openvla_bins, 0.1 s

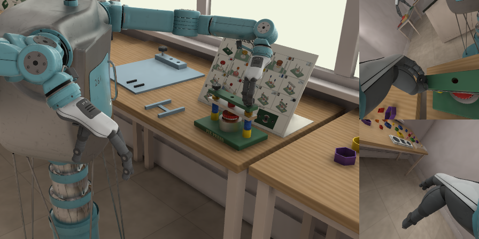R -152 86 843, -2 90 44, 92 19 -35, 96, tips 15 -12 123, 21 106 124, 4 106 125. L 225 -66 1389, -2 90 43, 32 -40 86, 24, tips 16 -27 125, 24 -66 125, 7 -67 125. Base. Camera 710, 1 -90 -44

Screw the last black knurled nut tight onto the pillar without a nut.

128 128 128 128 128 128 255 128 128 128 128 128 128 128 128 128 128 128 128 128 106 117 62 128 131 128 128 126 128 128 126 128 128 128 128
